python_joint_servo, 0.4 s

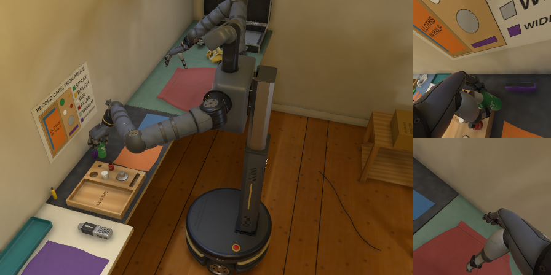R joints -4 132 -25 123 83 -14 46, 440 -425 234, 0 0 -100, 100 0 0, 96, tips 15 -12 123, 21 106 124, 4 106 125, -13 107 122, -28 104 102. L joints 78 38 -90 90 43 -85 94, 630 225 129, 0 0 -100, -80 -60 0, 31, tips 15 -22 124, 24 -68 125, 6 -68 125, -10 -40 60, -21 -40 55. Torso joints 719. Base. Camera -189 1435 1343, 17 -74 -65, -97 -24 1
right.servo_j([-0.068, 2.301, -0.432, 2.146, 1.454, -0.241, 0.794])
right.gripper.move(0.096)
right.move_thumb(0.015, -0.012, 0.123)
right.move_index(0.021, 0.106, 0.124)
right.move_middle(0.004, 0.106, 0.125)
right.move_ring(-0.013, 0.107, 0.122)
right.move_little(-0.028, 0.104, 0.102)
left.servo_j([1.365, 0.655, -1.566, 1.578, 0.756, -1.481, 1.648])
left.gripper.move(0.031)
left.move_thumb(0.015, -0.022, 0.124)
left.move_index(0.024, -0.068, 0.125)
left.move_middle(0.006, -0.068, 0.125)
left.move_ring(-0.010, -0.040, 0.060)
left.move_little(-0.021, -0.040, 0.055)
torso.move(0.719)
base.move(0.000, 0.000, 0.000)

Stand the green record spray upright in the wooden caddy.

right.servo_j([-0.070, 2.299, -0.433, 2.144, 1.449, -0.240, 0.797])
left.servo_j([1.366, 0.864, -1.564, 1.609, 0.780, -1.355, 1.521])
left.gripper.move(0.016)
left.move_thumb(0.017, -0.045, 0.118)
left.move_index(0.022, -0.056, 0.122)
left.move_middle(0.005, -0.058, 0.121)
left.move_ring(-0.010, -0.041, 0.057)
left.move_little(-0.021, -0.041, 0.053)
